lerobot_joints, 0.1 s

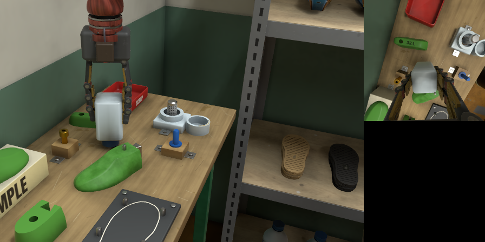R joints 21 36 35 52 0 57 -112, 712 -266 85, 0 -1 -100, -100 -2 0, 55. Torso joints 264. Camera 633 477 465, -9 -88 -47, -100 7 6
{"j1.pos": 21.3, "j2.pos": 36.0, "j3.pos": 35.3, "j4.pos": 51.8, "j5.pos": -0.3, "j6.pos": 56.5, "j7.pos": -112.5, "grip.pos": 42, "t1.pos": 264.0}

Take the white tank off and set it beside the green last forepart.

{"j1.pos": 21.3, "j2.pos": 36.5, "j3.pos": 35.7, "j4.pos": 51.3, "j5.pos": -0.3, "j6.pos": 56.2, "j7.pos": -112.5, "grip.pos": 58, "t1.pos": 264.0}
